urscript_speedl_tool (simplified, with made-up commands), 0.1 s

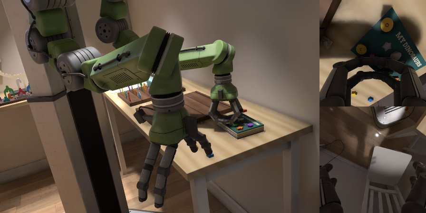R -12 334 504, 0 100 0, 59 0 81, 126, tips 19 -94 133, 18 94 134, -18 95 134, -18 -94 134. L 174 446 966, -3 100 -8, 89 -1 -45, 0, tips 19 6 126, 18 -4 126, -18 -5 129, -18 5 129. Base. Camera 454, -5 34 94, 99 16 0

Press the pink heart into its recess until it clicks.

right: speedl(in_tool([-0.008, 0.004, 0.003, 0.00, 0.00, 0.00]), a=5)
right: rq_move(0)
right: set_thumb([0.000, 0.000, 0.000])
right: set_index([0.000, 0.000, 0.000])
right: set_middle([0.000, 0.000, 0.000])
right: set_ring([0.000, 0.000, 0.000])
left: speedl(in_tool([-0.032, 0.007, -0.115, 0.00, 0.00, 0.00]), a=5)
left: rq_move(247)
left: set_thumb([0.000, 0.085, 0.030])
left: set_index([0.000, -0.131, 0.050])
left: set_middle([0.000, -0.140, 0.050])
left: set_ring([0.000, 0.140, 0.050])
set_base([0.000, 0.000, 0.00])
